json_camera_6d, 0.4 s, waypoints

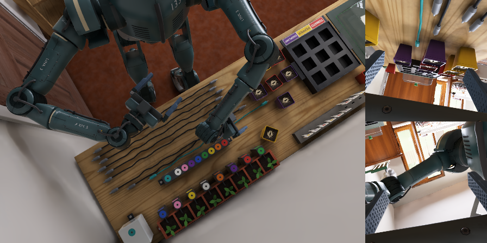R -59 -104 760, 63 -74 22, -77 -64 4, 110. L 210 -24 946, 63 -29 72, -52 -84 11, 110. Base. Camera 1040, 2 -15 -99
{"right": {"position": [-0.059, -0.104, 0.760], "rotation": [-0.117, 0.195, 0.974, -0.768, -0.640, 0.036], "gripper": 0.110}, "left": {"position": [0.210, -0.024, 0.946], "rotation": [-0.579, 0.450, 0.681, -0.523, -0.845, 0.113], "gripper": 0.110}, "base": [0.000, 0.000, 0.000]}

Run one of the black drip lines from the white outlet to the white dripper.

{"right": {"position": [-0.033, 0.090, 0.770], "rotation": [-0.055, -0.270, 0.961, -0.108, -0.955, -0.275], "gripper": 0.110}, "left": {"position": [0.210, -0.024, 0.946], "rotation": [-0.578, 0.450, 0.681, -0.524, -0.844, 0.113], "gripper": 0.110}, "base": [0.000, 0.000, 0.000]}
